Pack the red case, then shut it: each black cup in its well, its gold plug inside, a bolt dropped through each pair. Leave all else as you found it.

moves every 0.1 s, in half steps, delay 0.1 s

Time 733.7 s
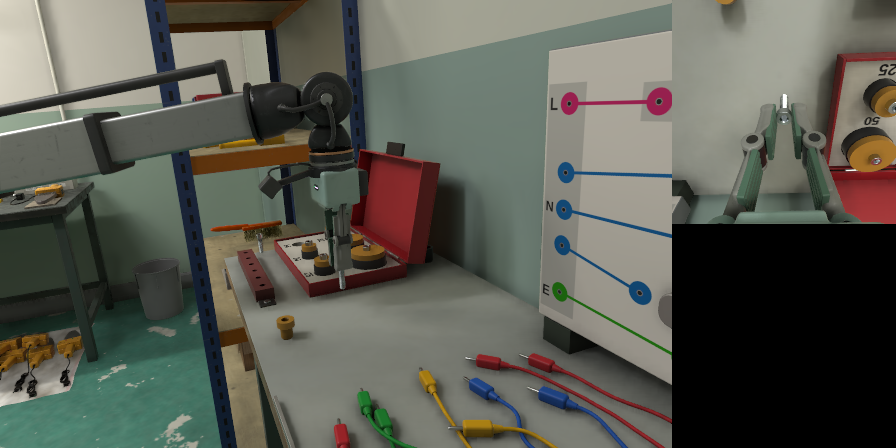C516 R494557411500600500468500595013e468504409

R512462651
R513474657
R513482660
R512490658
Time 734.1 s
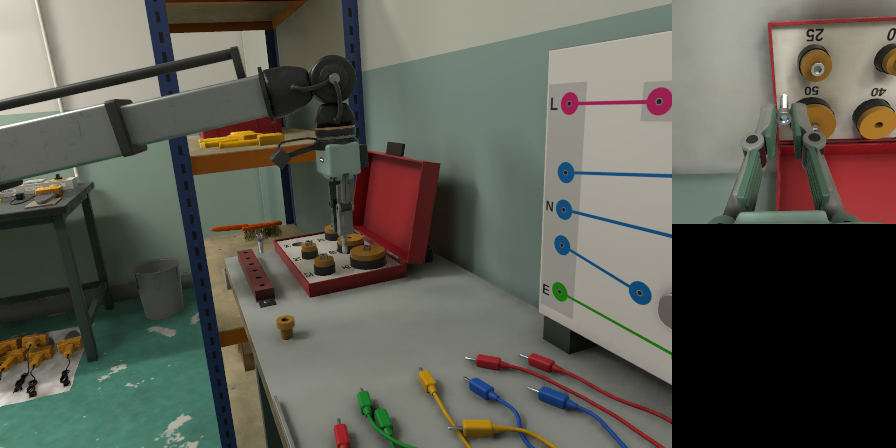C516 R495551433500600500467500595013e470498428

R512498655
R511506642
R511512618
R508514587
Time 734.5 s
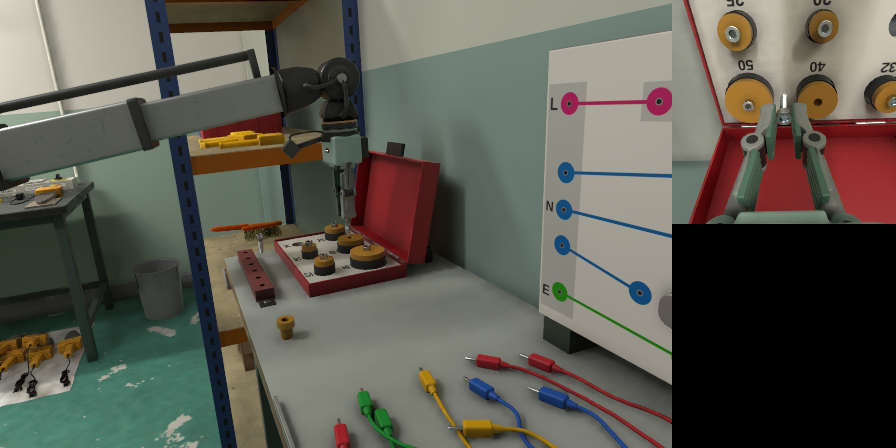C516 R497550456500600500467500595013e473497448

R503514554
R502512529
hold
hold
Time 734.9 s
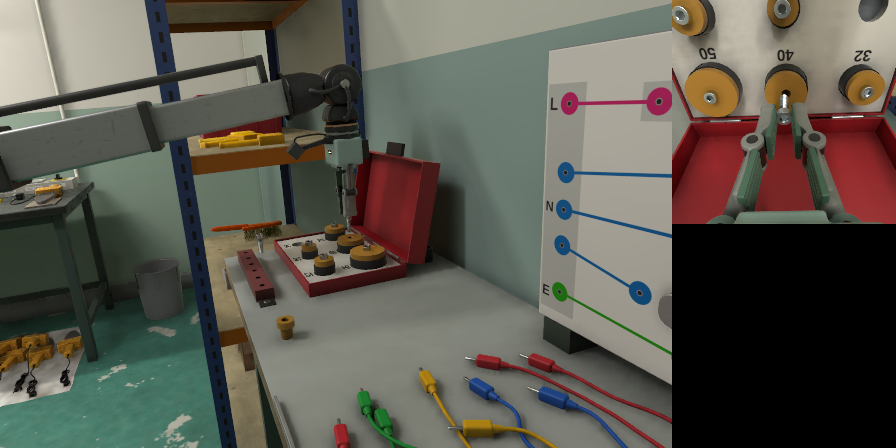C516 R498552465500600500468500595013e474498458

hold
hold
R502510499
R502520499
R502532499
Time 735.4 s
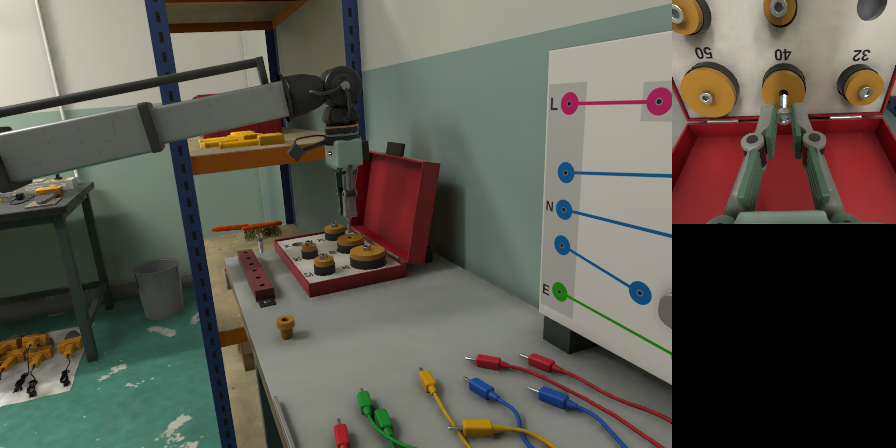C516 R498553466500600500467500595013e474499459

R502540499
R500544500
R500544500
R500540500
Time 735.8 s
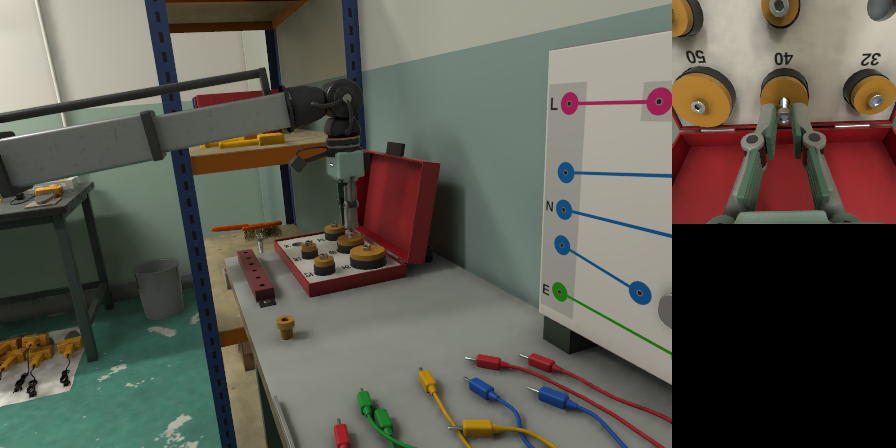C516 R498559465500600500467500595013e474504459

R500532500
R500520500
hold
hold
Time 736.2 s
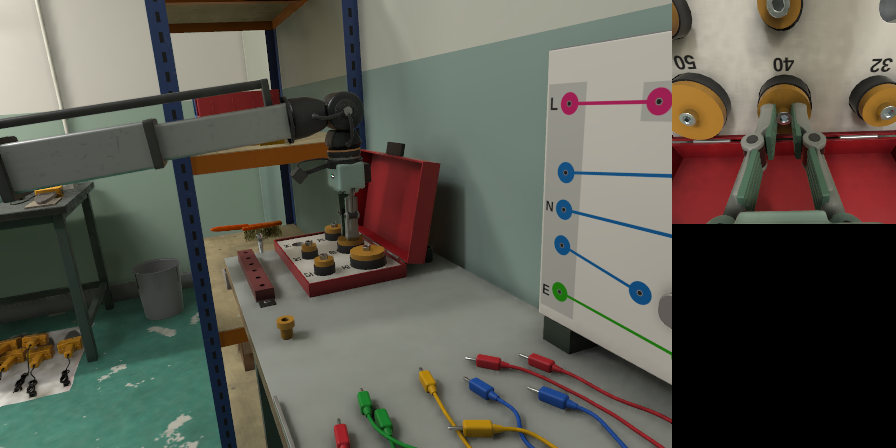C516 R498564465500600500467500595013e474509459

hold
R500500500500500500540
R500500500500500500540
R500500500500500500540
R500500500500500500540
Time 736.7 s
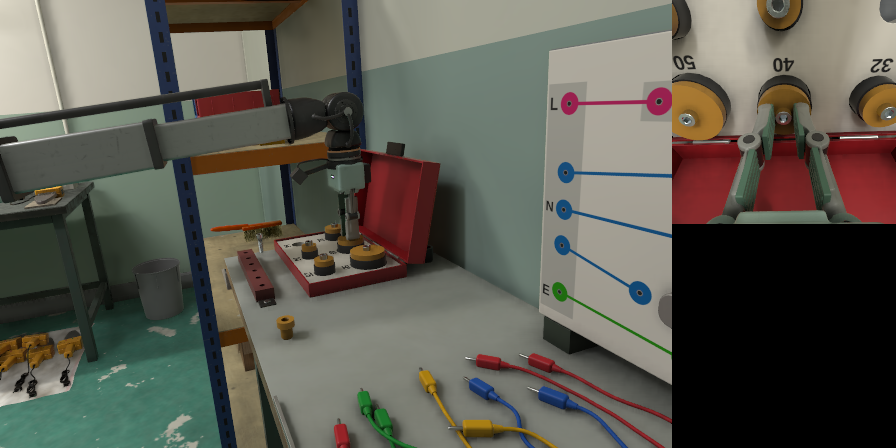C516 R498564465500600500467500595018e474509459

R500500500500500500531
hold
hold
hold
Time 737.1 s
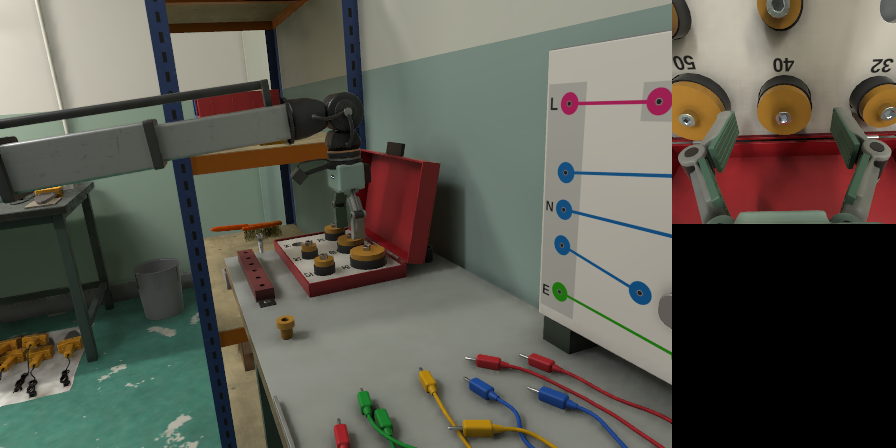C516 R498564465500600500467500595082e474509459

R500498500
R500482500
R501458502
R504420502
R508388502501500497500
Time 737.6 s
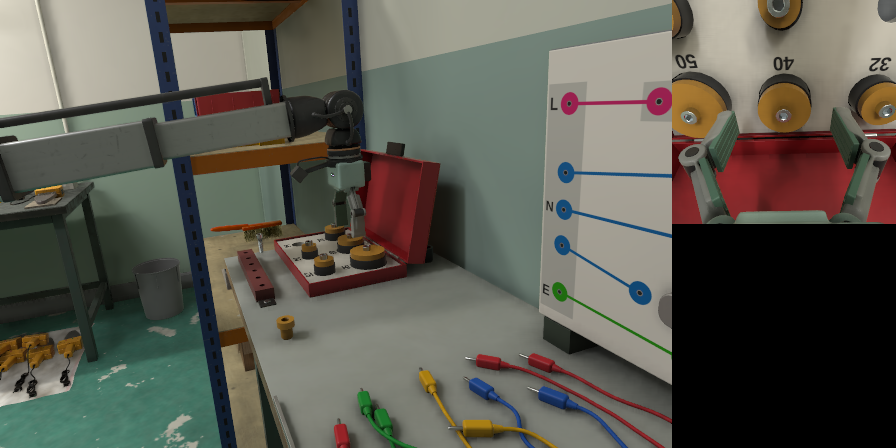C516 R498562465500600500467500595082e474507459

R518364505
R526350507501500494500
R542348514502500492500
R558352520503500489500
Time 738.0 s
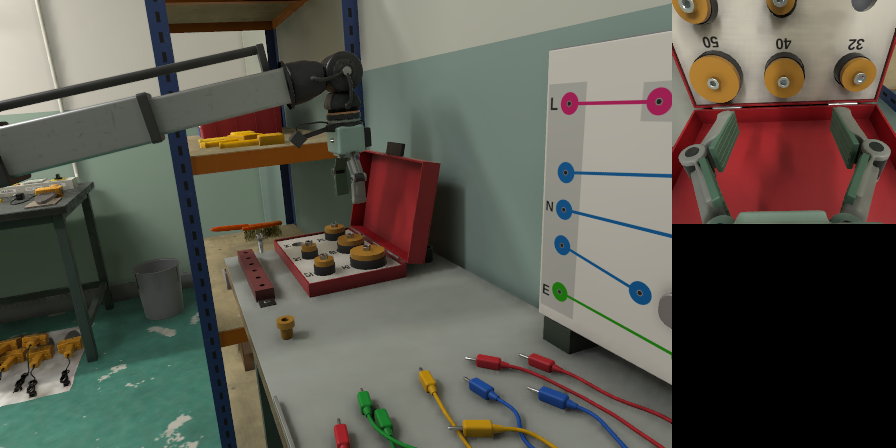C516 R500544466502600500467500595082e476491459

R581370527505500485500
R598392533507500484500
R601428533507500484500
R592460530507500484500
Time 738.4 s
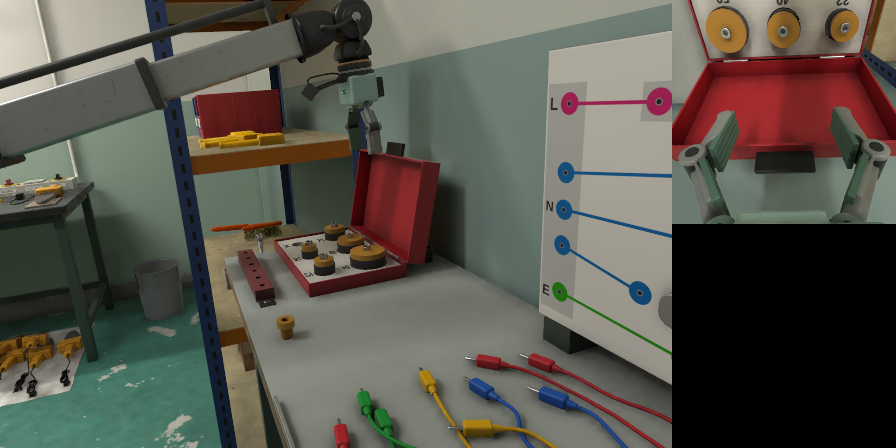C516 R510523470508600502467501595082e483473462

R568486521
R545498515
hold
hold
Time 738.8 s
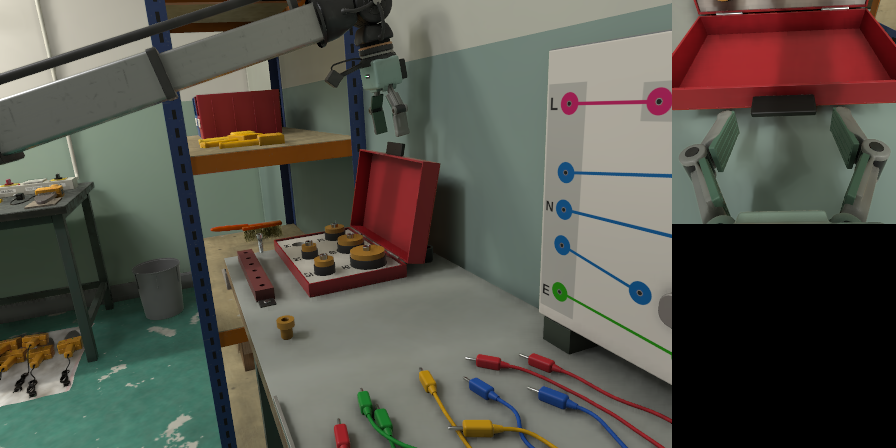C516 R522518473514599505467500595082e491468464

hold
hold
R503508501
R503518501
R503526501
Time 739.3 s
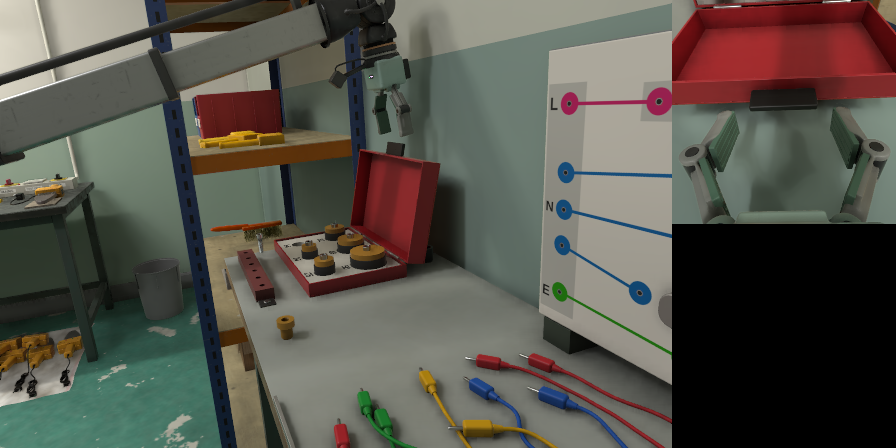C516 R524519474515599505467500595082e492469464

R502530499
R500526500
R499520498
R500512500
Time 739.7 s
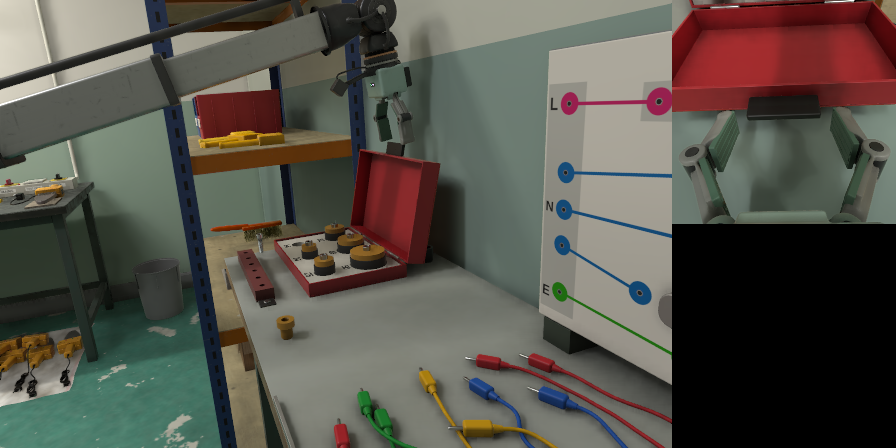C516 R524522474515599505467500595082e492472464

hold
hold
hold
hold
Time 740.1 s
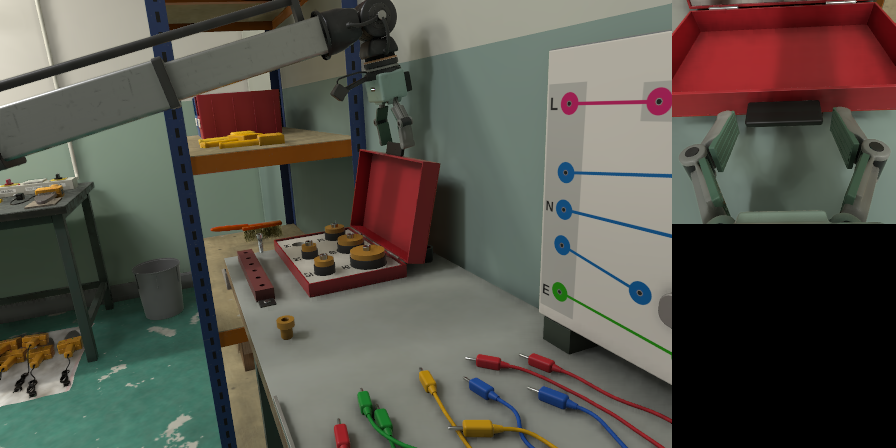C516 R524524474515599505467500595082e492474464

R500500500500500500460
R500500500500500500460
R500500500500500500460
R500500500500500500460
R500500500500500500460
R500500500500500500490
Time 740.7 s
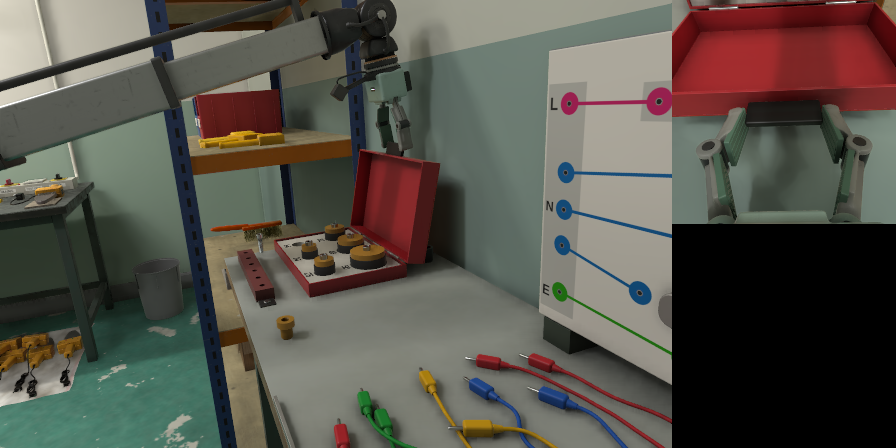C516 R524524474515599505467500595066e492474464

R493498497500500500490
R482496495500500500490
R464492487501500497500
R441488481
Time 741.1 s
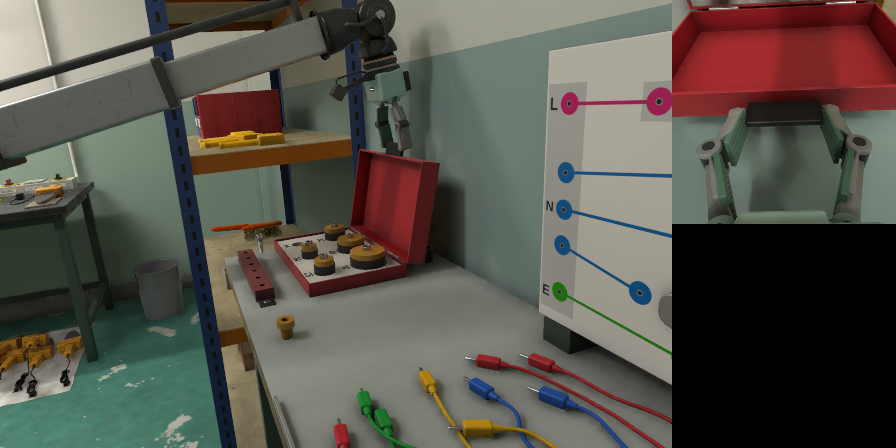C516 R524524474515599505467500595066e492474464

R422488473
R404492468500500500500
R395500464500500500500
R392508464
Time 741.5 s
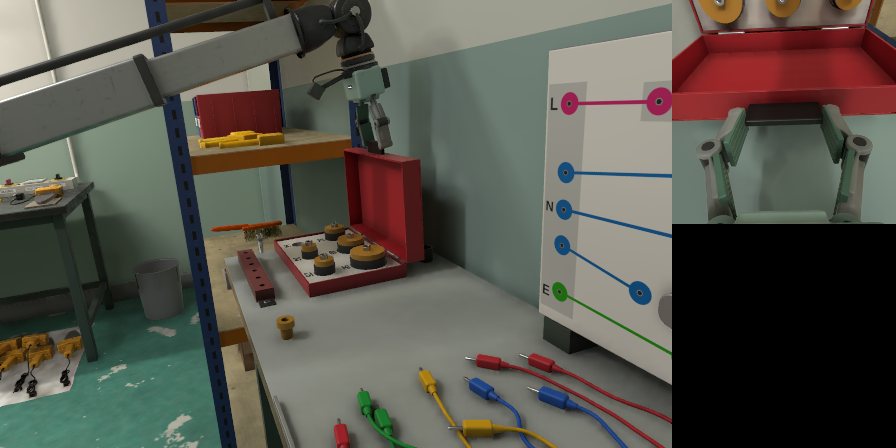C516 R512522470517598506468500595066e481472461

R392518464500500500500
R393528465500500500500
R395538464
R399546467499500498500
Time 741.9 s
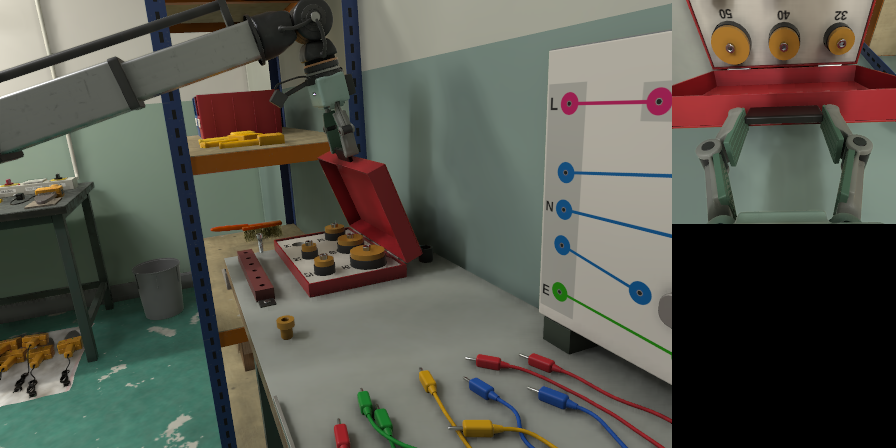C516 R496524464519598506468500595066e464475455

R404554468
R407562469501500497500
R414570472
R419578473
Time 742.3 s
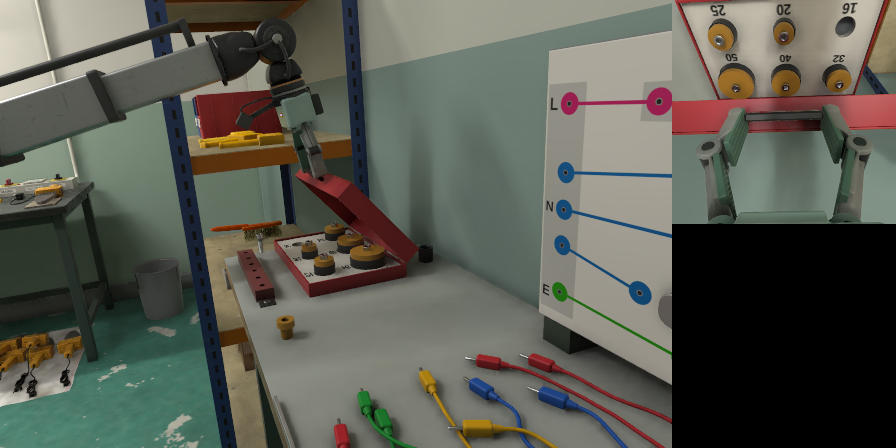C516 R483531460520598507468500595066e448482450

R426584476500500500500
R432590479500500500500
R441594481500500500500
R449594483500500500500
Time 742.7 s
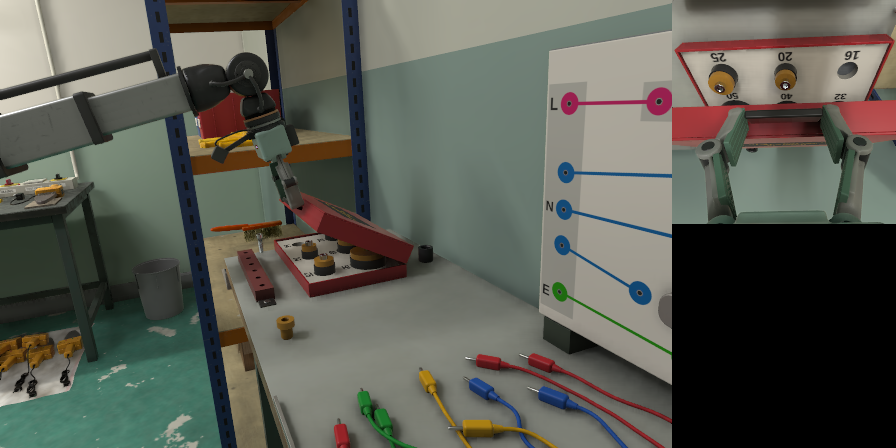C516 R472544456522597507468500595066e435493445

R458588486
R468576490
R476562492
R480548494
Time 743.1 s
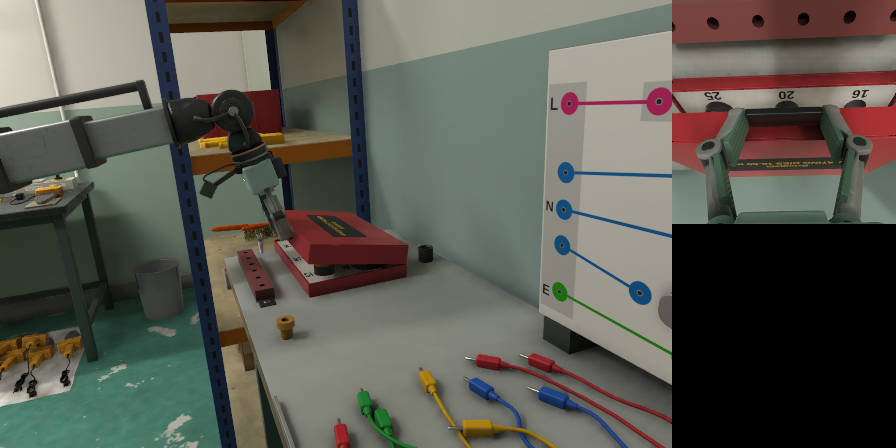C516 R466559454525596508468501595066e428505443

R485536495499500506500
R486528497
R488520496
hold
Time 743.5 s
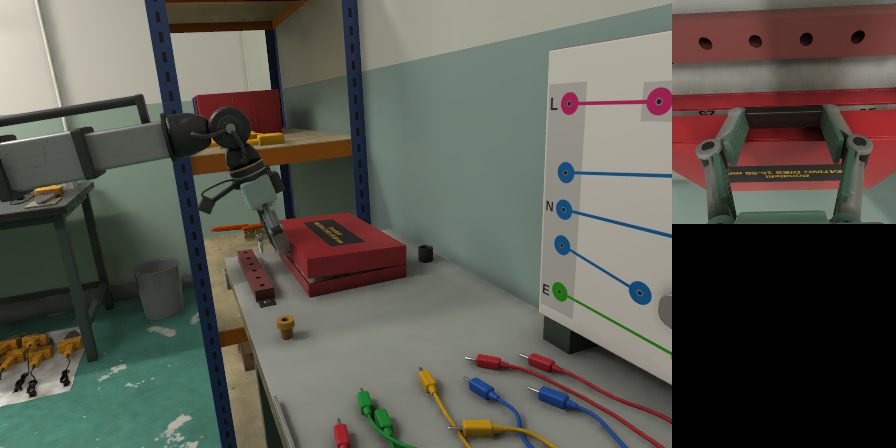C516 R464564454526596508468501595066e426511442

hold
hold
hold
hold
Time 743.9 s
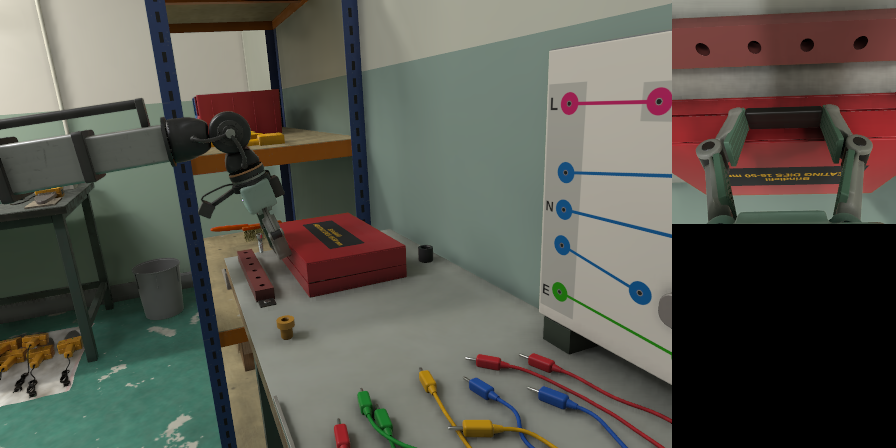C516 R464566453526596508468501595066e425513442

hold
R499498498500500500500
hold
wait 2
R500500500500500500500
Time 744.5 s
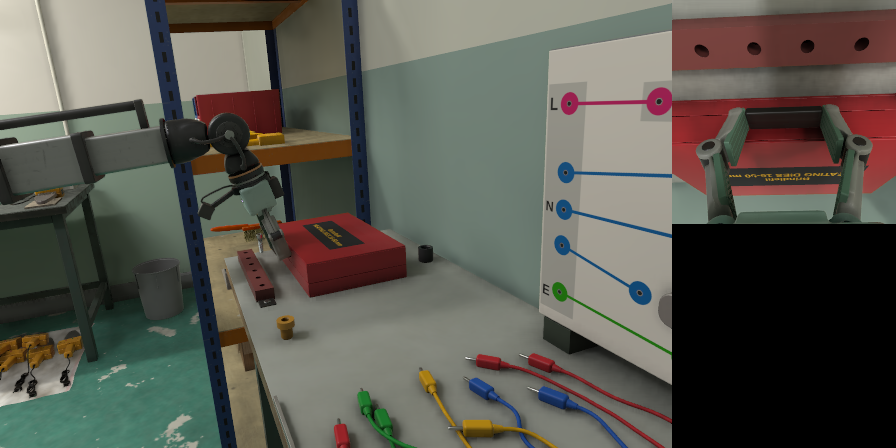C516 R464566453527596509468501595066e425513442

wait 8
R500500500500500500510
hold
hold
hold
R497492499499500503500
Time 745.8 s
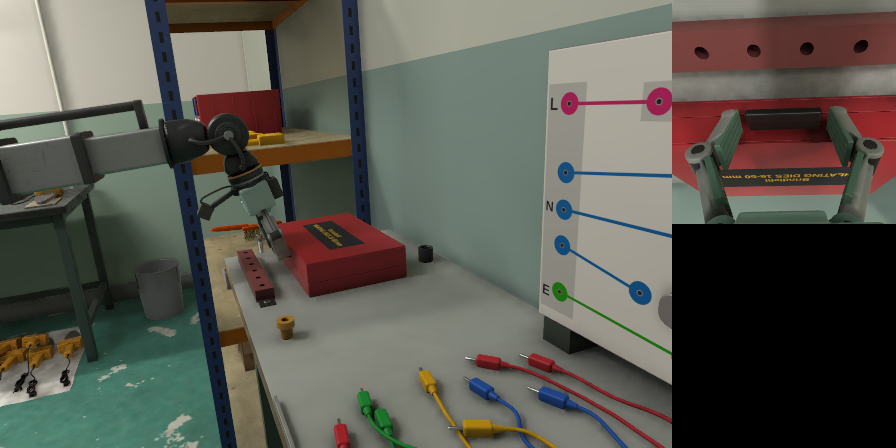C516 R464566453527596509468501595076e425514442

R485474495498500508500
R473454491
R466438488
R468434487
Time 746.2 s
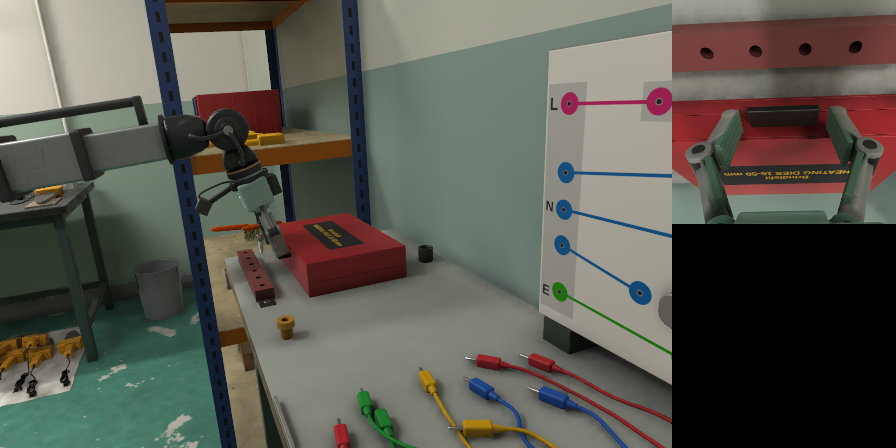C516 R463565453525596508468500595076e425511442

R486444490
R517460494499500503500
R560476498
R598488502
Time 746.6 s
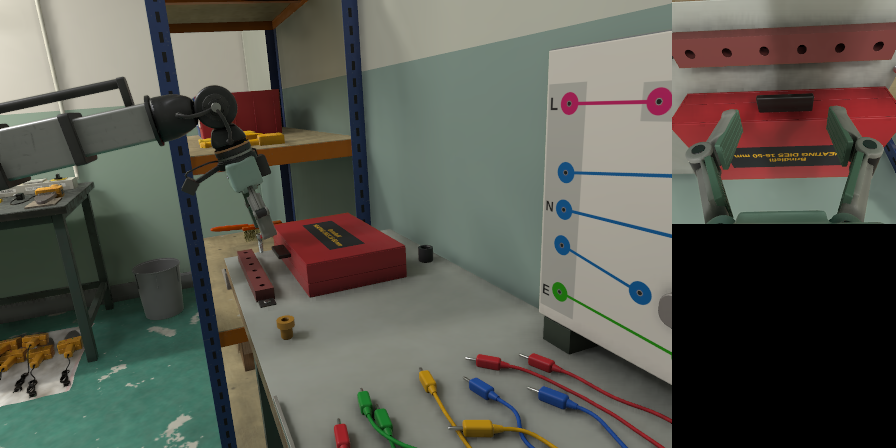C516 R459555451523597508468500595076e422503441

R628494505498500504500
R644500507
R652504506498500504500
R655506506498500504500
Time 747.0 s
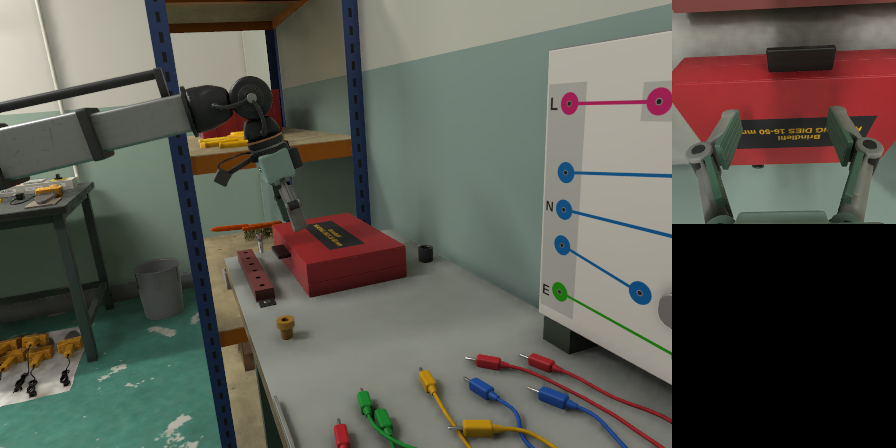C516 R476553452521597507468500595076e439501442

R657510505
R655514506499500503500
R655520506499500503500
R654524508499500503500
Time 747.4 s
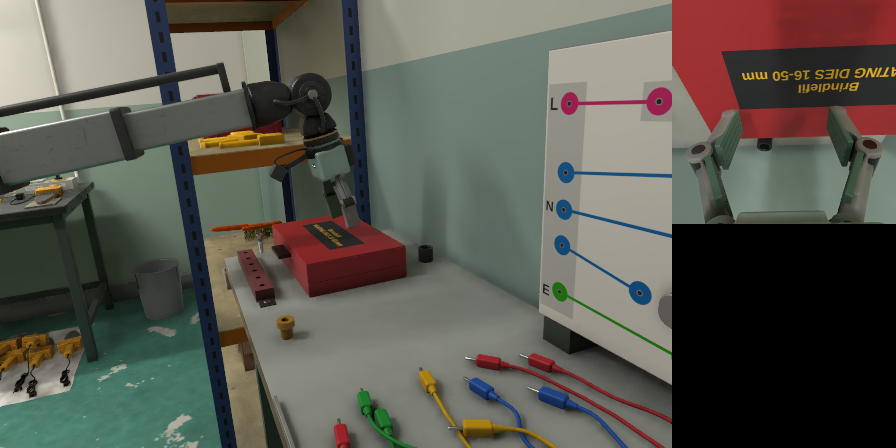C516 R499554453519598506468500595076e464502444

R651530507499500503500
R638534505499500503500
R616538505
R588536504
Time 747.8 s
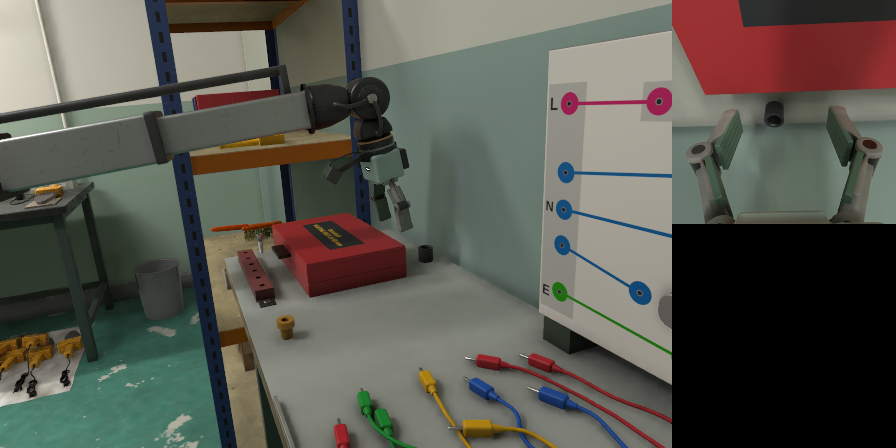C516 R522558454518598506468500595076e487505446

R558528502
R533518500500500500500
R516510499
hold
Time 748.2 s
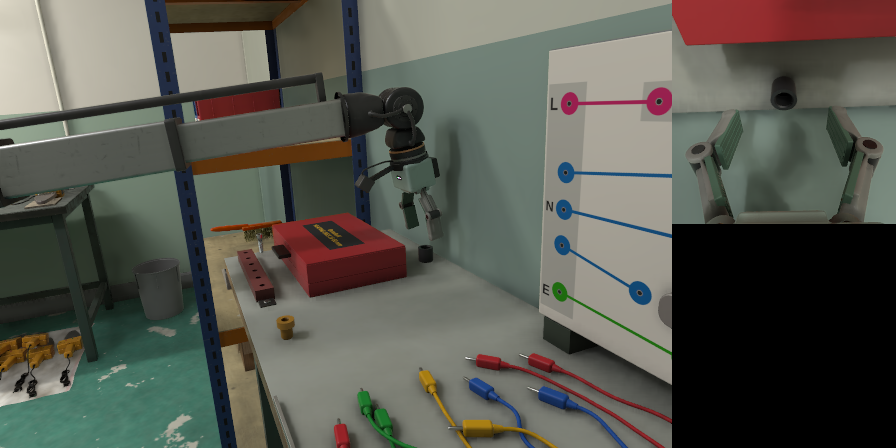C516 R533563454517598506468500595076e499509446

hold
hold
R499510503500500500463
R499520503
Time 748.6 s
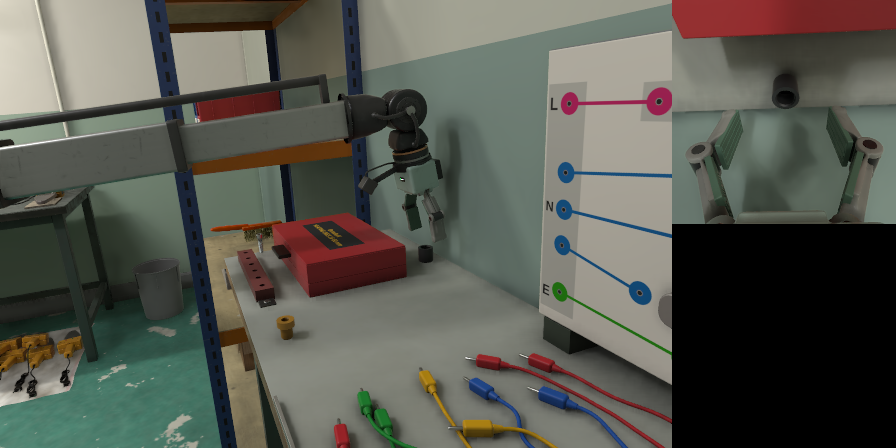C516 R534564454517598506468500595076e500509446

R499530503
R499536503
R500530500
R500524500
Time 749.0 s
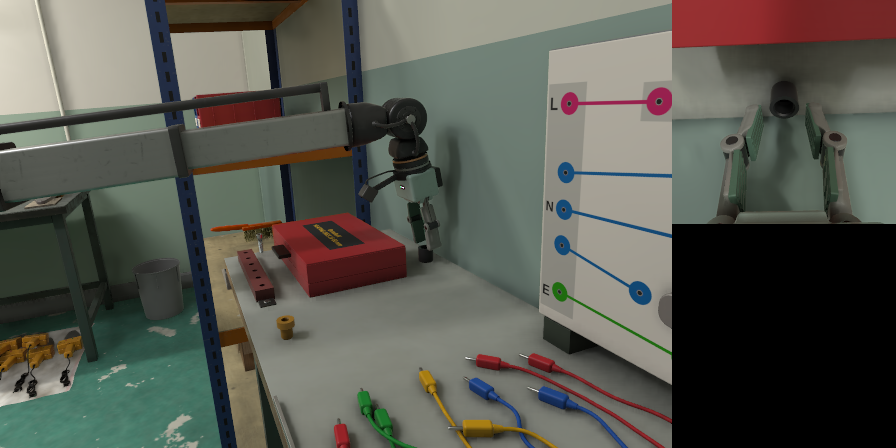C516 R534568455517598506468500595039e500513447

hold
hold
hold
hold
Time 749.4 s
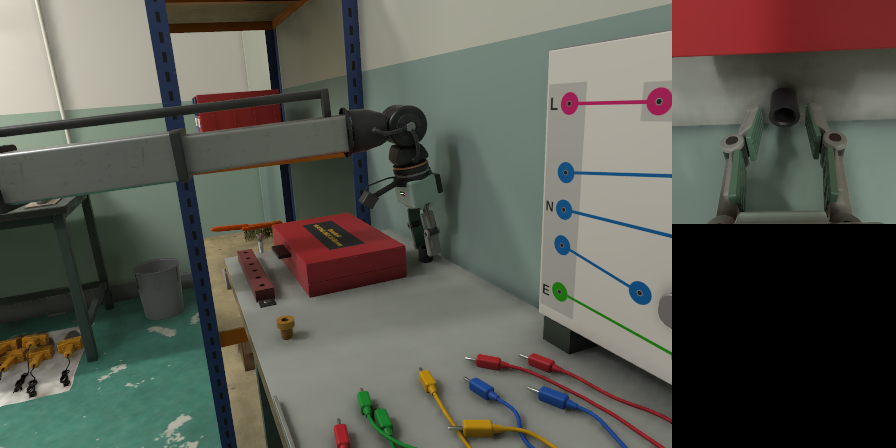C516 R534570455517598506468500595039e500515446

R500500500500500500461
hold
hold
hold
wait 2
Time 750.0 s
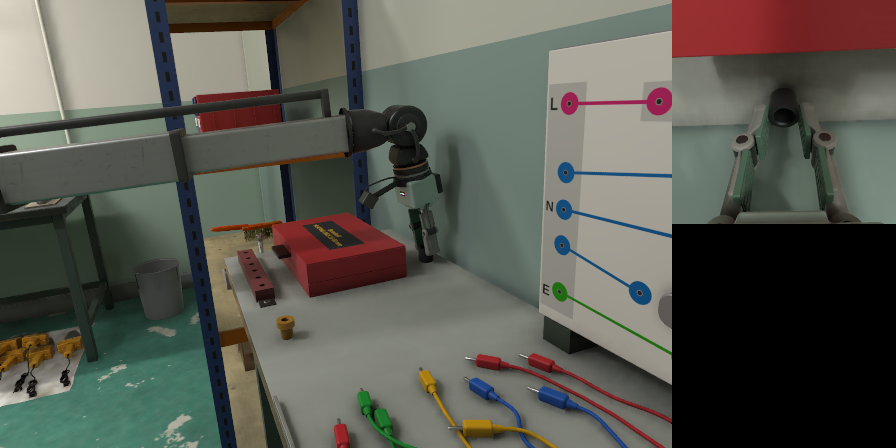C516 R534570455517598506468500595026e500515446

R500498500
R501488497
R503478489
R509470461
R514470428
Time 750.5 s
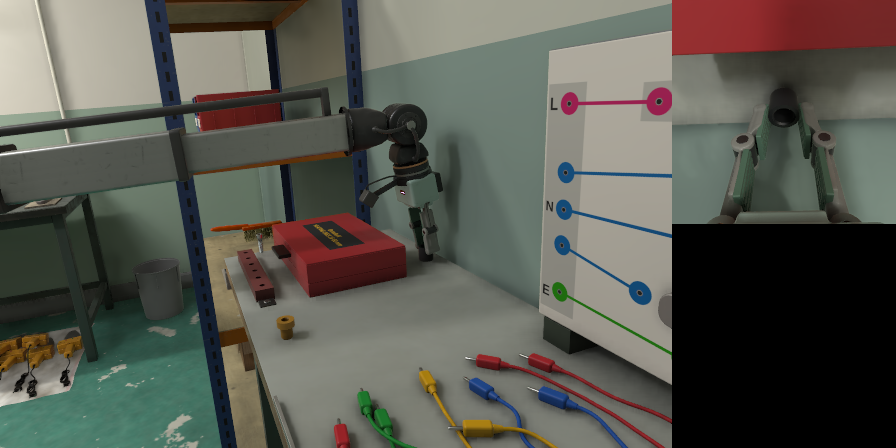C516 R534570454517598506468500595026e500514446

R510474392
R497480367
R468488359
R438494367
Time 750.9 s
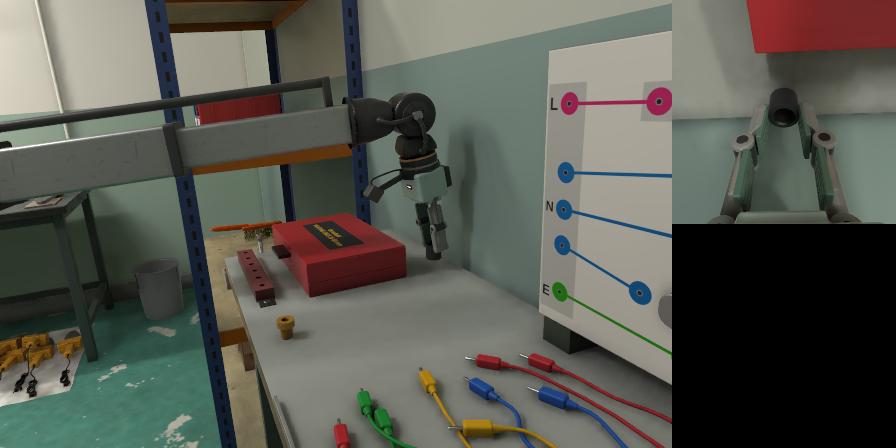C516 R535565441517598506468500595026e501511435

R405502387
R387508410
R390514437
R406516460
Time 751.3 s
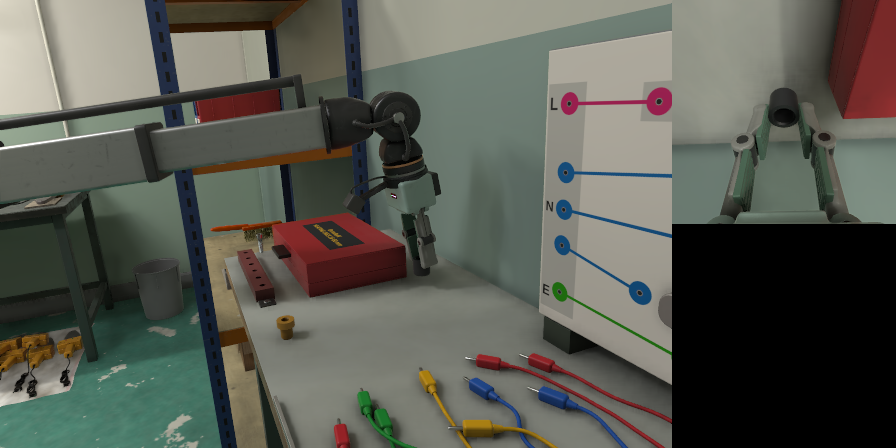C516 R524565423517598506467500595026e490510418

R434516478
R460514489
R480510494
hold
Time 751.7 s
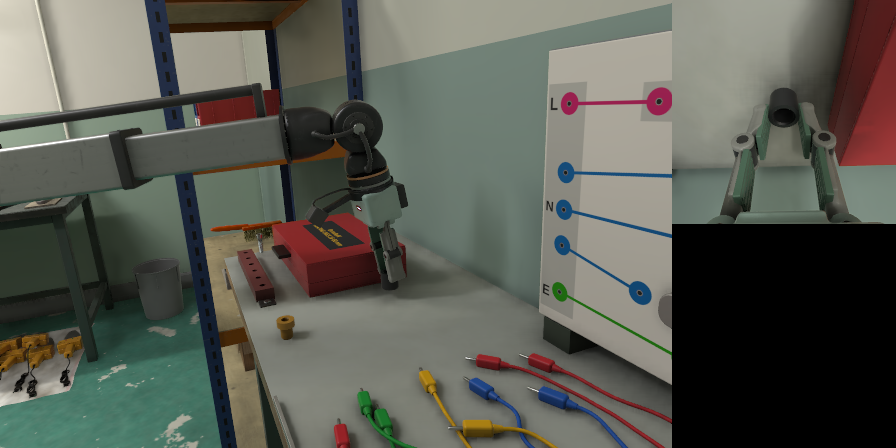C516 R512567418517598506467500595026e477512413

hold
hold
hold
R500506500
R500512500
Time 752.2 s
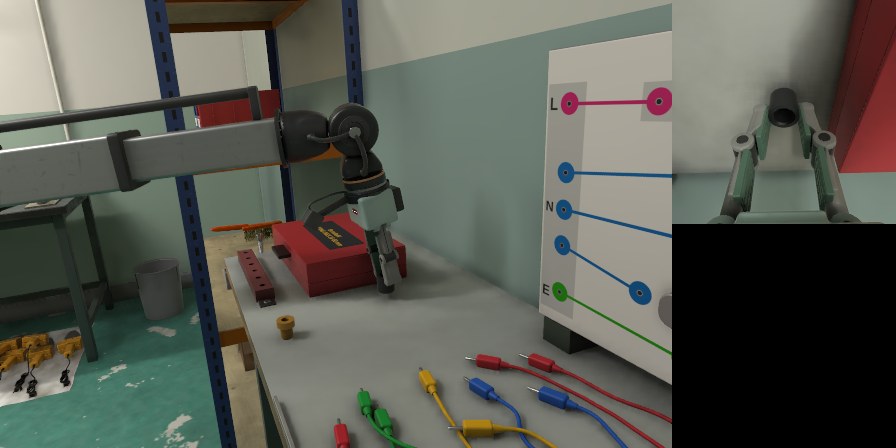C516 R511568417517598506468500595026e476513413

R500516500
R500516500
hold
R500506500
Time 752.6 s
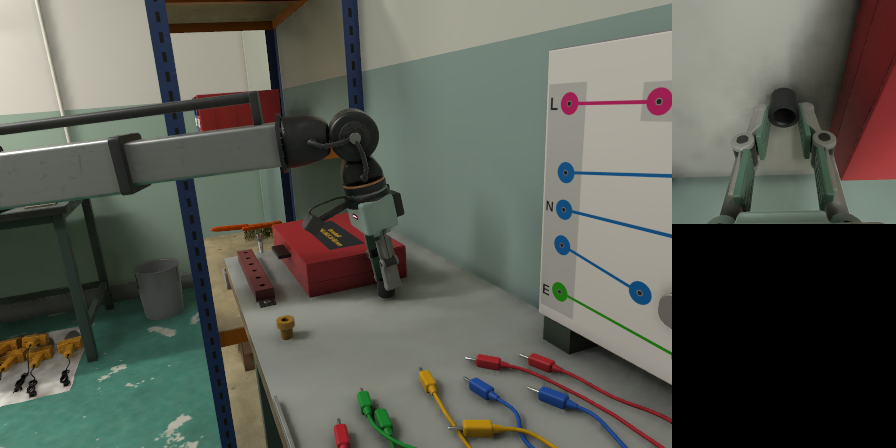C516 R511570417517598506468500595026e476515413

hold
hold
R500502500500500500510
R500502500500500500508
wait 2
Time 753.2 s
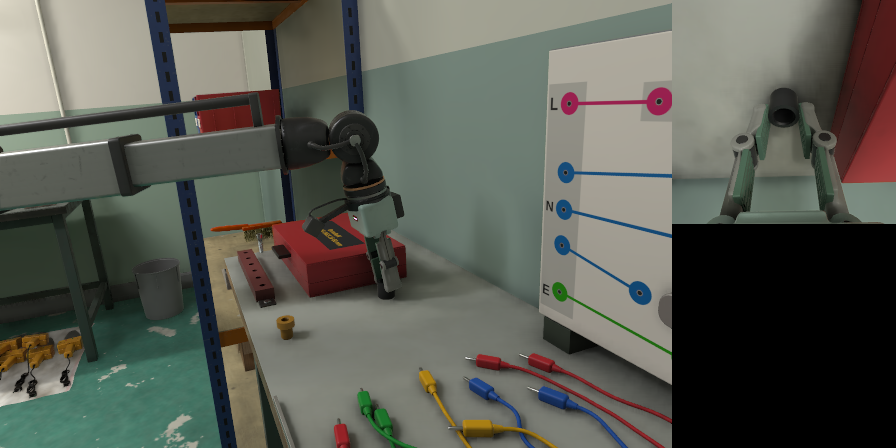C516 R511571417517598506468500595032e476515413

R500496500
R500484500
R499466503
R488438510
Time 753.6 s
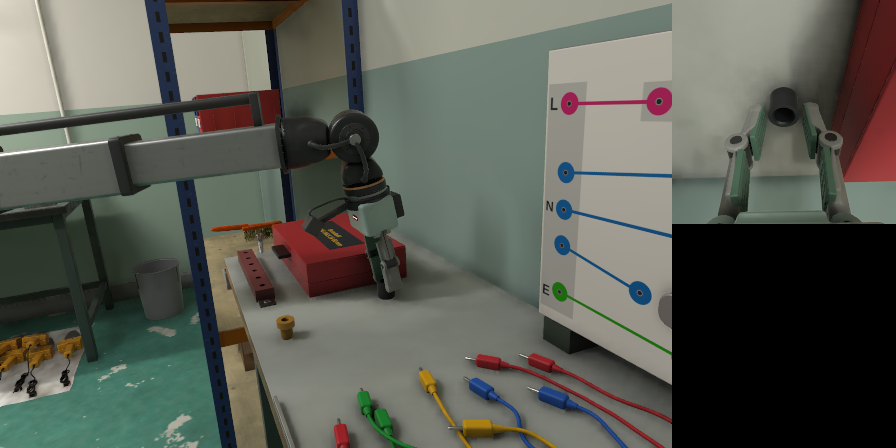C516 R511570417517598506467500595034e476515413

R472418523
R446414541501500497500
R421424559
R402442573501500494500
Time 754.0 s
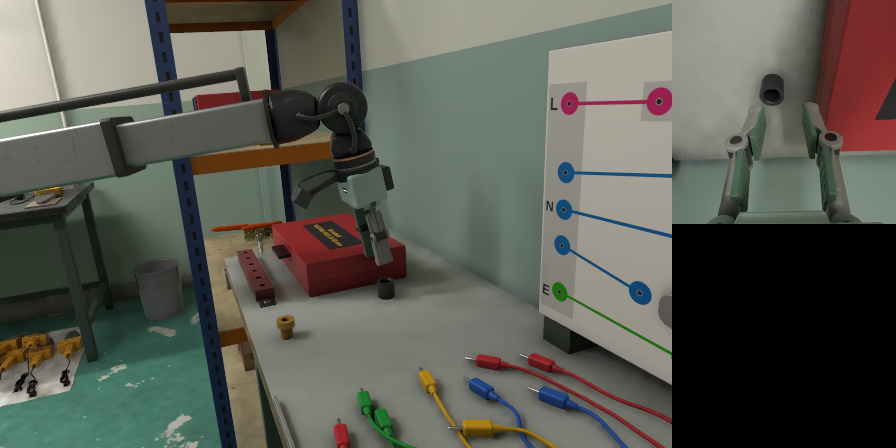C516 R506558421518598506468500595034e473506415

R388458582
R383474585502500496500
R383488588502500496500
R383500588502500496500
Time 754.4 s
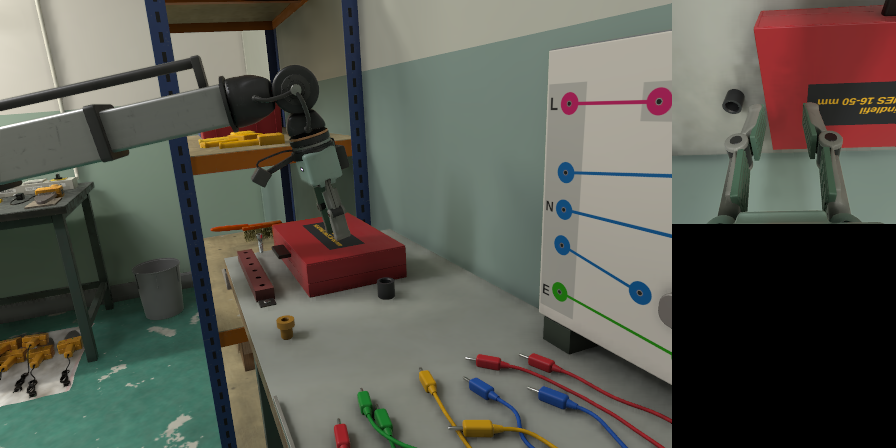C516 R492552431520598506468500595034e457500425

R383510588502500496500
R385526584502500496500
R395538578502500496500
R418548561
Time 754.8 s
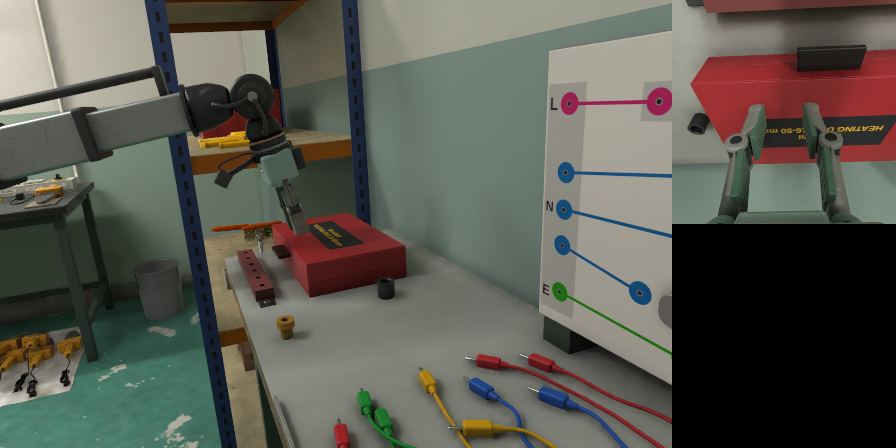C516 R473554446522597507468500595034e438501436

R442548543
R465542524
R482532513
hold
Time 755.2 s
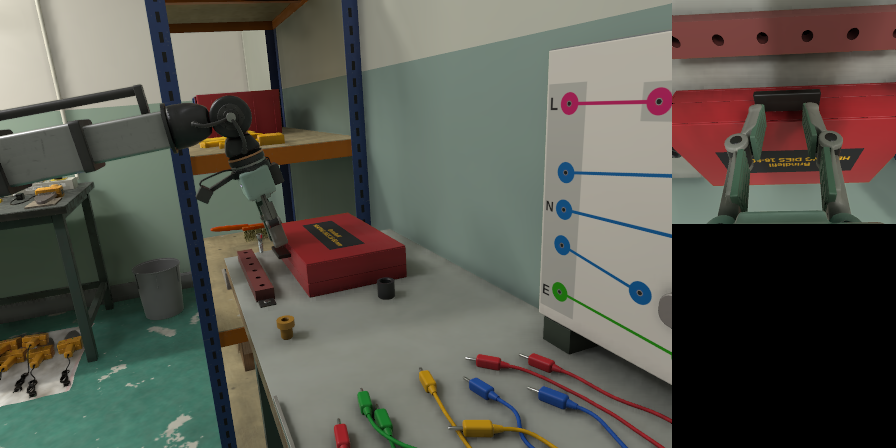C516 R464560452523597508468500595034e427507442

hold
hold
hold
hold
R499508498500500500540
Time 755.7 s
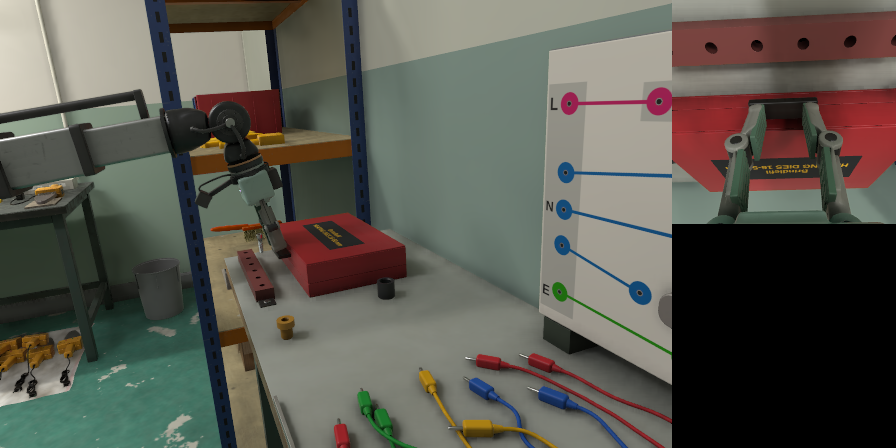C516 R463562453523597508468500595034e426509442

R499516498499500498540
R501526497499500498540
R501530497500500500532
R500526500
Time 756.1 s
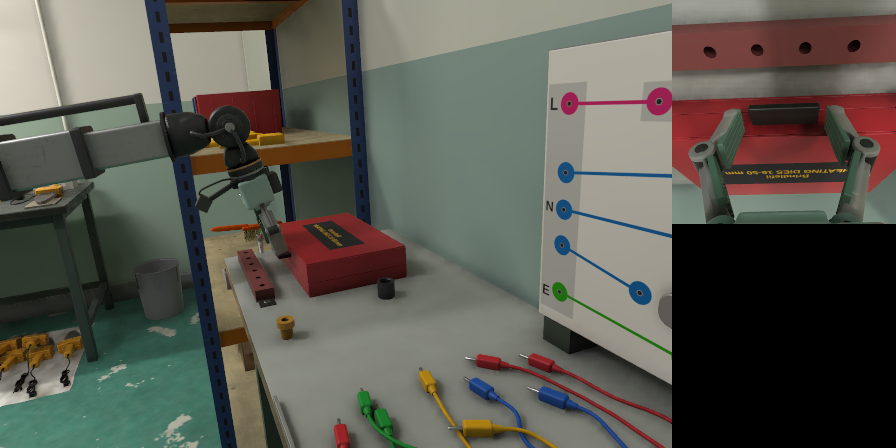C516 R463564453524597508468500595075e426511442

R500520500
hold
hold
hold
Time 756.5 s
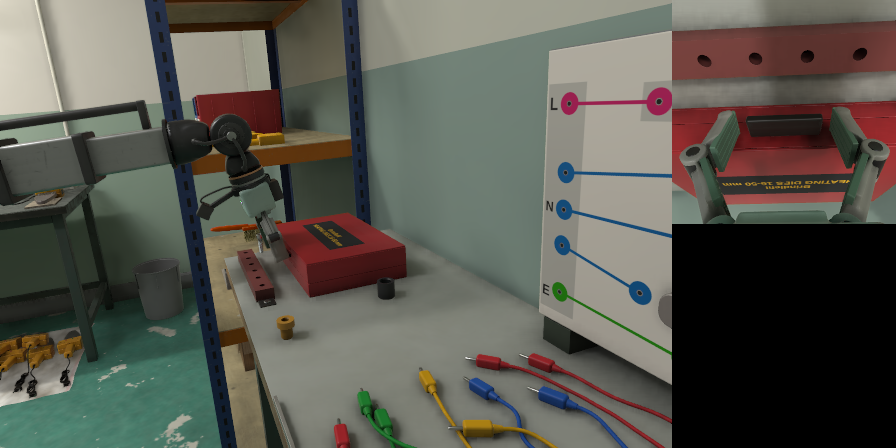C516 R463567453523597508468500595081e426514442

hold
R500500500500500500460
R500500500500500500460
R500500500500500500460
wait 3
R500500500500500500460
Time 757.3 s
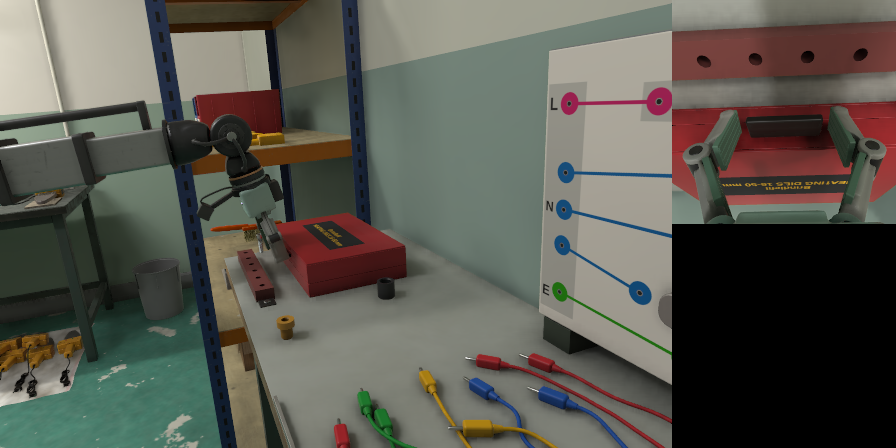C516 R463568453523597508468500595071e426514442

R499502498500500500460
R500498500500500500490
R502488499500500500490
R503472501500500500490
R509446504
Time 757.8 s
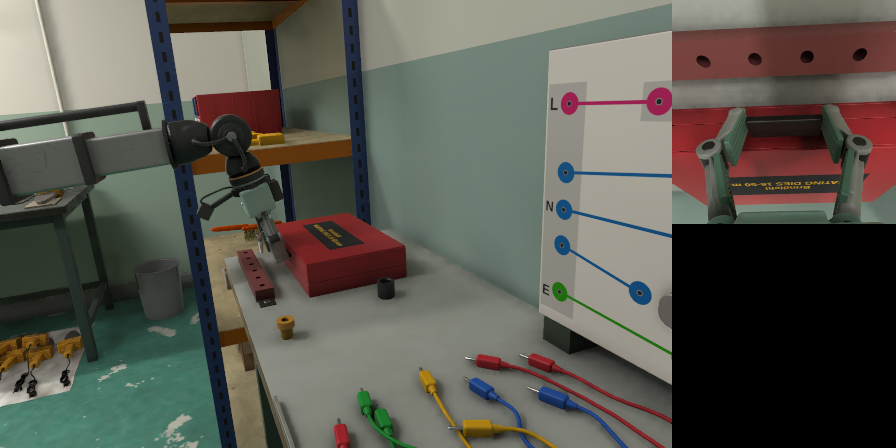C516 R463567453523597508468500595066e426514442

R518418505500500500500
R529400508
R538396512500500500500
R550394516
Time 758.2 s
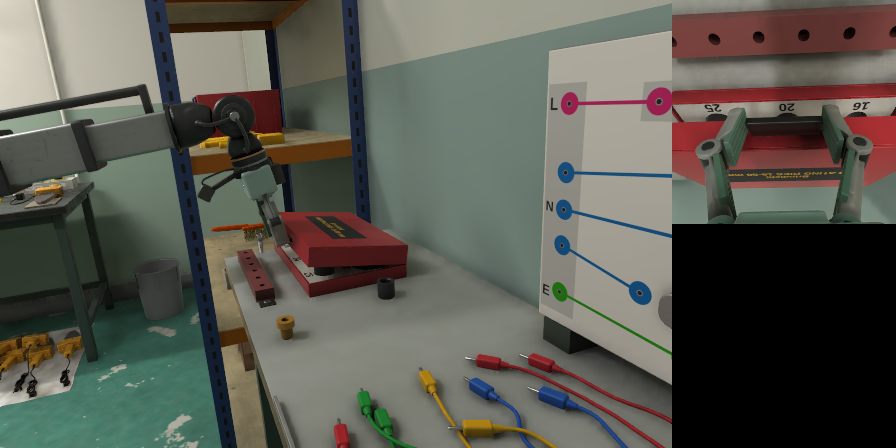C516 R465558454521597506468501595066e428506443

R560396521501500502500
R571402524
R580408525500500500500
R587416530500500500500
